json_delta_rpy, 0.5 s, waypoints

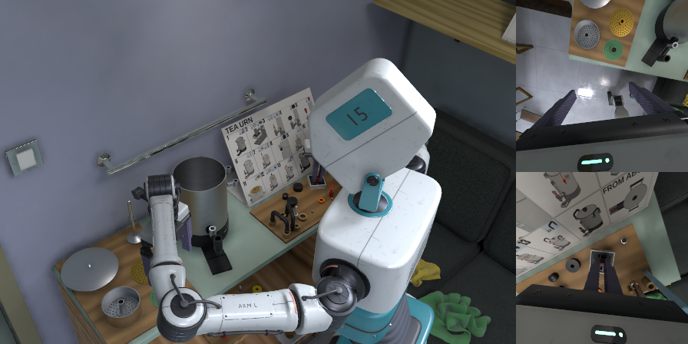R 411 -523 41, 6 -1 -100, -82 -57 -4, 10. L 478 240 291, 0 0 -100, 0 -100 0, 128. Base. Camera -160 923 1384, 37 -66 -65, -86 -51 1

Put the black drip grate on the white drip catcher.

{"right": {"position": {"x": 0.3, "y": 0.0, "z": -3.0}, "rotation": {"roll": 0.2, "pitch": 1.4, "yaw": 0.0}, "grip": 0.17}}
